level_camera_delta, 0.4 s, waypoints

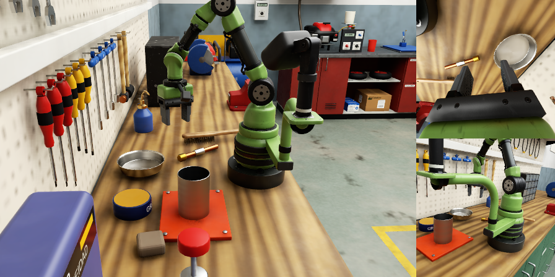R -95 359 1061, 0 100 0, -85 0 -53, 56. Camera 1439, 0 37 93, 100 -1 0

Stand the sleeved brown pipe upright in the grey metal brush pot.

R504538540501558500500
